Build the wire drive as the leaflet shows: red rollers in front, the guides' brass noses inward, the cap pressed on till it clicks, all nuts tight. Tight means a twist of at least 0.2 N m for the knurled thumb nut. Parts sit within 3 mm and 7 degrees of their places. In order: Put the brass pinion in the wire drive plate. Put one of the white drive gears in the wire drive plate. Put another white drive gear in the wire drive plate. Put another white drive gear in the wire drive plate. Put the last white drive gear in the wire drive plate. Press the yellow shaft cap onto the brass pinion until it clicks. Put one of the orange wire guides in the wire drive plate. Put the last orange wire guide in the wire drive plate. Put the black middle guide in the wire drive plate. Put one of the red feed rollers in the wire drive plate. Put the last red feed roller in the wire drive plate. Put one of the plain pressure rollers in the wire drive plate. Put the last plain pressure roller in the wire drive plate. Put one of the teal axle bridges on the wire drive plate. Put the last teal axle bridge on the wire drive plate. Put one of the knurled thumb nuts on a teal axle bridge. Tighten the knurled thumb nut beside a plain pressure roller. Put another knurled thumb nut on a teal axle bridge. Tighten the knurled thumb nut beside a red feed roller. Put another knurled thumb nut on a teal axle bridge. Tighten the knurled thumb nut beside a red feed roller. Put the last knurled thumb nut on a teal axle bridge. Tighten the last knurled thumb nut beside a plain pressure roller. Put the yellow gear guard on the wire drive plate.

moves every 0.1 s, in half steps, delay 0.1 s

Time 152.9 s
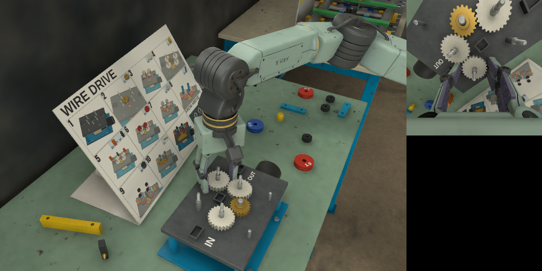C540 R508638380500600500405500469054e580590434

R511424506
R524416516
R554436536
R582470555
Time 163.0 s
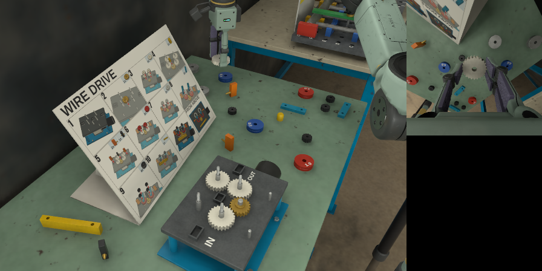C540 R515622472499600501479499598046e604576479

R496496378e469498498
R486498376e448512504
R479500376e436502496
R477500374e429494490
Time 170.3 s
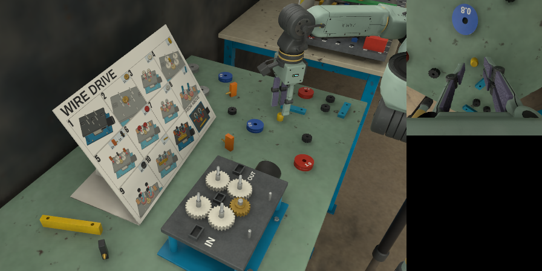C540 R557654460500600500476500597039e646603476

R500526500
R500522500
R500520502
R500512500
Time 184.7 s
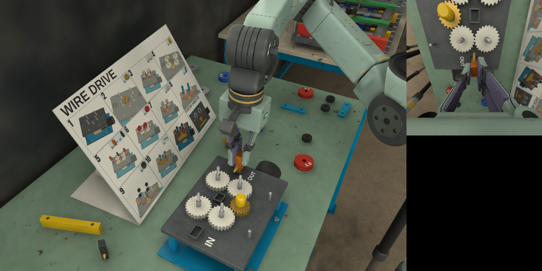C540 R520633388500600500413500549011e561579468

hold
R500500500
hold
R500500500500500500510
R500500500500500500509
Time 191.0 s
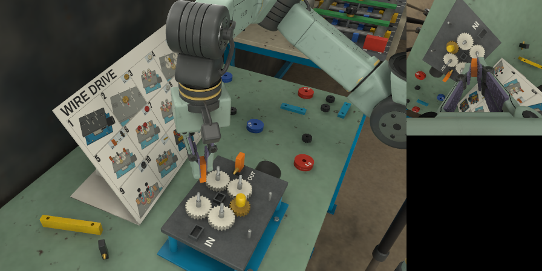C540 R499615359501600501400501495011e534573437

R489556443498576502500e466528462
R494564469498562500500
R498556488498546500500
R500532500500526500500
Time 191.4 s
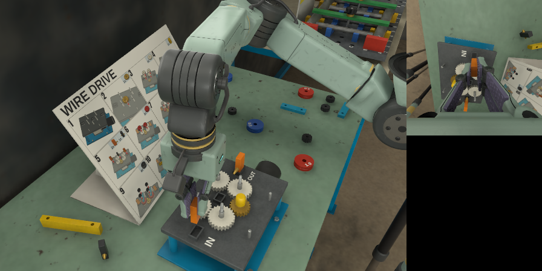C540 R497625348500600500408500539011e529577432

R498510502
hold
R500500500
hold
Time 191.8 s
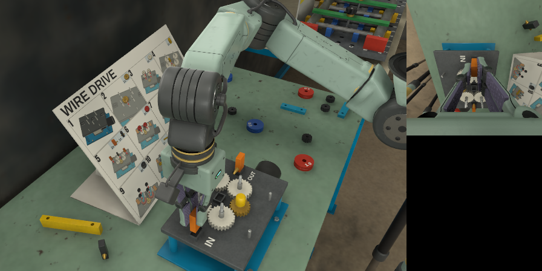C540 R497629348500600500413500550011e529578432

hold
R500508500
R500514500
R500516500
R500514502
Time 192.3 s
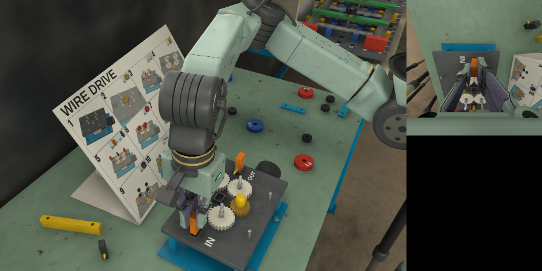C540 R497632348500600500413500550011e528579432

R500514502
R500514500
R500510500
R500504500500498502500
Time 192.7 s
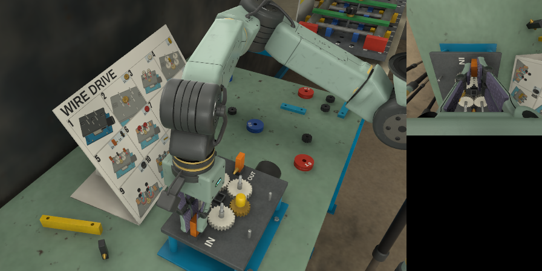C540 R497634348500600500413500550011e528580433

hold
R500502500500500500500
R500502500500500500510
R500502500500500500509
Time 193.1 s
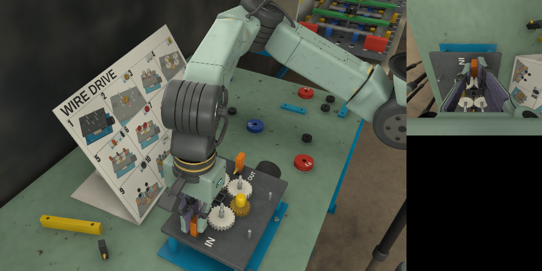C540 R497634348500600500413500549011e528580433

hold
hold
hold
hold
R500478500
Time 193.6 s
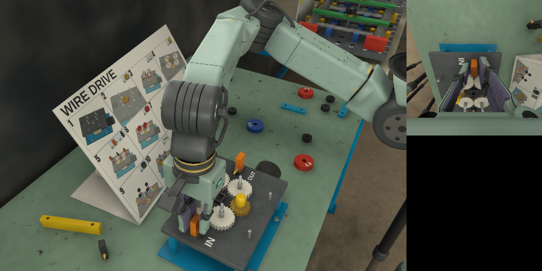C540 R497635348500600500413500549020e528580433

R498456500500498500512
R492442500500488500500
R478448500500478500500
R443482501500468500500
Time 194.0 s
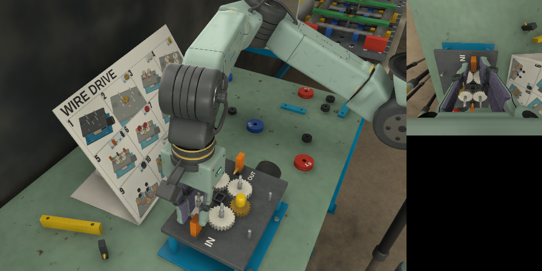C540 R496625348500600500410500544028e529577431

R413520503500462500500
R401542503500460500500
R394544503500458500500
R394544503500456502500
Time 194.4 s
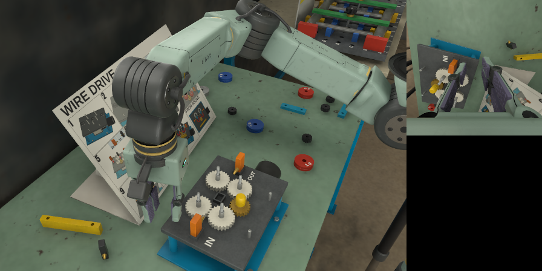C540 R478629349501600500402501518032e523584424

R394544503500456502500
R403544503500460502500
R417544504500464502500
R444544503501470504500
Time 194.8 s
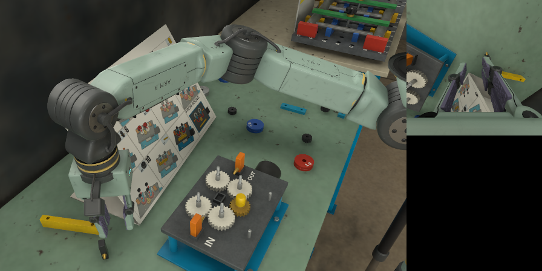C540 R459637349501600500400501490032e518590415

R474542501501478504500
R492526500501486504500
R496510501
hold
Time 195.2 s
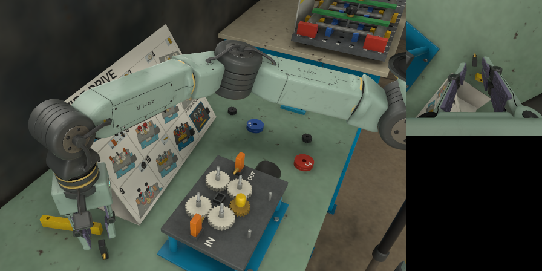C540 R451645349500600500404500473032e516595411

R500500500
hold
hold
R500518500498504498500
R500536502498508498500
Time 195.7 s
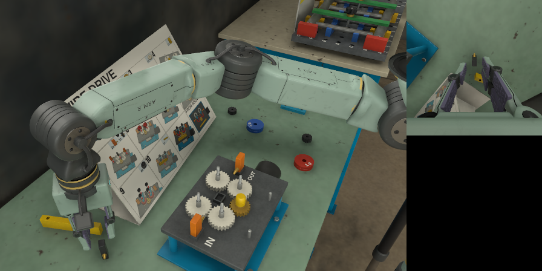C540 R451645349500600500404500473032e516596411

R498540502
R500530500
R500526500
R500524500
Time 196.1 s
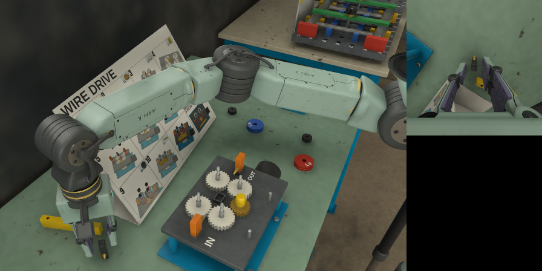C540 R451652350500600499403500476032e516599413

R500518500
hold
hold
R500498500500500500468
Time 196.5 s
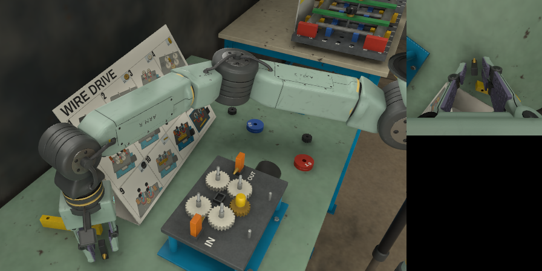C540 R451655350500600499403500476032e516600413

hold
hold
hold
hold
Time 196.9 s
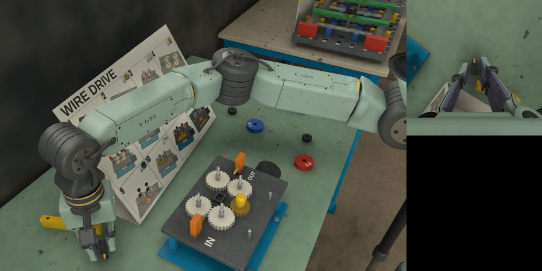C540 R451655350500600499403500476014e516600413

hold
hold
hold
hold
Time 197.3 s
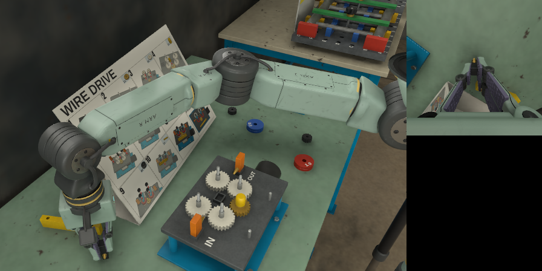C540 R451655350500600499403500476011e516600413

hold
R500474500500504500500
R507448503500508500500
R537432511500516500500
R567432521500522500500
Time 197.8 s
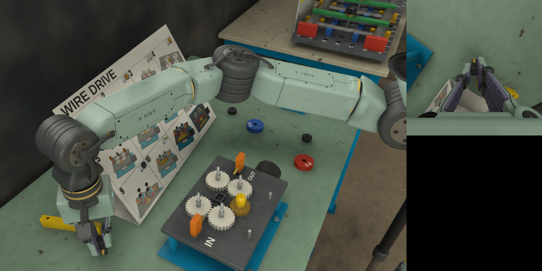C540 R452648350500600499402500480011e517595415

R587430530502526500500
R596430530500526498500
R598432532499528496500
R600432533499528496500
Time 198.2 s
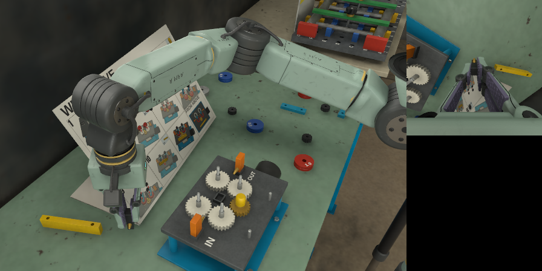C540 R471633356499600499400499499011e525585431

R600432531502528498500
R602434531502528498500
R604440532499532496500
R602456533499534496500
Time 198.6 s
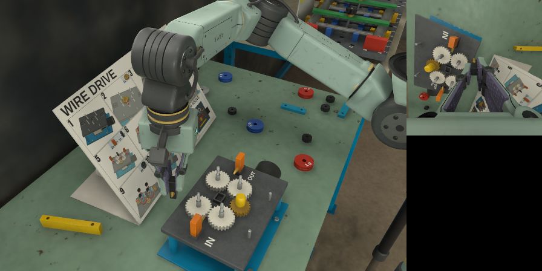C540 R492619363499600500402499520011e536576443

R583508526499536496500
R556558517502538498500
R528570509499528496500e505522524
R511558502500518498500e489536514
